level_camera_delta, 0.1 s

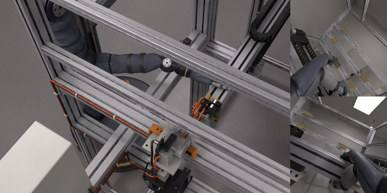R 208 1298 860, 73 66 -18, 56 -73 -39, 70, tips 8 8 124, 17 97 124, 2 90 125, -13 94 121, -28 100 105. L 329 1098 1116, 32 10 -94, -94 -5 -32, 96, tips 15 12 123, 21 -106 124, 4 -106 125, -13 -107 122, -28 -104 102. Camera 2327, -6 85 53, 100 7 0

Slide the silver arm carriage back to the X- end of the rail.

R508497539502495499485t509541492i503470500m502490499r501493501l500496502 L500499500500500500500
